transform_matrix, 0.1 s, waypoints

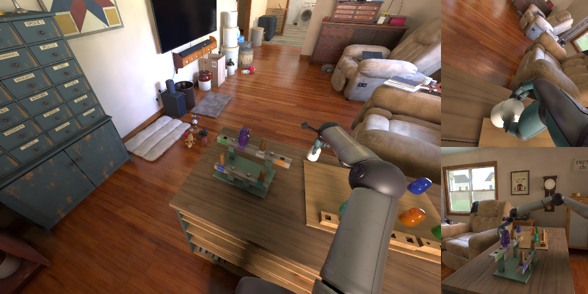R 822 -4 92, 0 0 -100, 97 -26 0, 41, tips 15 19 124, 24 75 125, 6 75 125, -10 43 56, -22 42 51. Base. Camera 19 190 735, 66 30 -69, 41 -91 0
matrix: 0.258 0.966 -0.001 0.822 0.966 -0.258 -0.001 -0.004 -0.001 0.000 -1.000 0.092; gripper: 0.041; thumb: 0.015 0.019 0.124; index: 0.024 0.075 0.125; middle: 0.006 0.075 0.125; ring: -0.010 0.043 0.056; little: -0.022 0.042 0.051
base: 0.000 0.000 0.000

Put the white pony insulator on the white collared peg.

matrix: 0.258 0.966 0.000 0.822 0.966 -0.258 0.001 -0.005 0.001 -0.001 -1.000 0.093; gripper: 0.025; thumb: 0.018 0.050 0.116; index: 0.022 0.060 0.122; middle: 0.006 0.059 0.120; little: -0.021 0.041 0.052
base: 0.001 0.038 0.000
